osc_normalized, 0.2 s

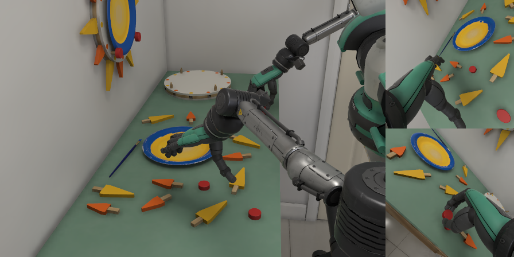R 353 -351 54, 0 0 -100, 97 24 0, 22, tips 15 27 124, 24 63 126, 6 65 125, -10 43 56, -22 42 50. L 463 142 114, 0 -1 -100, -83 56 0, 96, tips 15 36 106, 21 -130 107, 4 -130 108, -13 -131 105, -31 -125 83. Base. Camera 331 878 603, 18 -87 -46, -98 -19 -3

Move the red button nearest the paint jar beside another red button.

[0.000, 0.063, -0.019, -0.002, 0.000, 0.219, 0.86, 0.000, 0.000, 0.000, 0.000, 0.000, 0.000, 0.000, 0.000, 0.000, 0.000, 0.000, 0.000, 0.000, 0.000, 0.000, 0.000, 0.000, 0.000, 0.000, 0.000, 0.000, -1.00, 0.000, 0.000, 0.000, 0.000, 0.000, 0.000, 0.000, 0.000, 0.000, 0.000, 0.000, 0.000, 0.000, 0.000, 0.000, 0.000, 0.000, 0.000]
